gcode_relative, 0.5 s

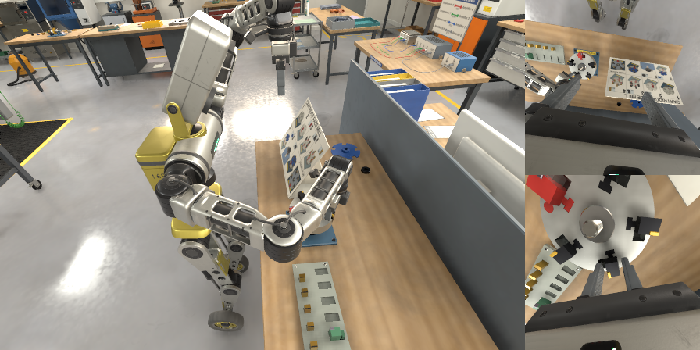R 489 -104 1008, -1 0 -100, 51 86 0, 33. L 329 90 1393, 0 0 -100, 0 100 0, 110. Base. Camera 325 -647 1688, -8 74 -67, 100 4 -7

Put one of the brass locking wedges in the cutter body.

T1 G91 G1 X-19.8 Y-34.6 Z25.2 A0.0 B0.0 C-10.4 S32.6
